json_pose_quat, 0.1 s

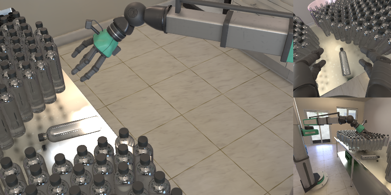R 298 -904 293, 53 -57 -63, -79 -61 -12, 94, tips 18 -55 147, 18 55 147, -18 55 147, -18 -55 147. Camera 1026 -259 984, -66 -36 -66, -47 88 -1
{"arm": {"position": [0.298, -0.904, 0.293], "rotation": [0.141, 0.798, -0.420, 0.409], "gripper": 0.094, "thumb": [0.018, -0.055, 0.147], "index": [0.018, 0.055, 0.147], "middle": [-0.018, 0.055, 0.147], "ring": [-0.018, -0.055, 0.147]}}

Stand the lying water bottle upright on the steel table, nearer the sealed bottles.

{"arm": {"position": [0.332, -0.927, 0.303], "rotation": [0.164, 0.817, -0.351, 0.427]}}
